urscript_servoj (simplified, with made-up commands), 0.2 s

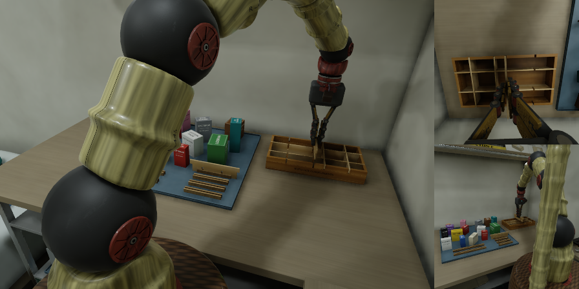R joints 35 34 21 66 0 59 -25, 613 -410 100, 0 0 -100, 19 98 0, 3. Torso joints 143. Base. Camera -209 -159 515, 87 7 -49, 9 -100 1
servoj([0.6153, 0.5879, 0.3653, 1.1513, 0.0015, 1.0343, -0.4293])
rq_move(249)
set_torso([0.143])
set_base([0.000, 0.000, 0.0000])

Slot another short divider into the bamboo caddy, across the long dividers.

servoj([0.6171, 0.5823, 0.3702, 1.1581, 0.0055, 1.0211, -0.4331])
rq_move(255)
set_base([0.000, 0.000, -0.0002])
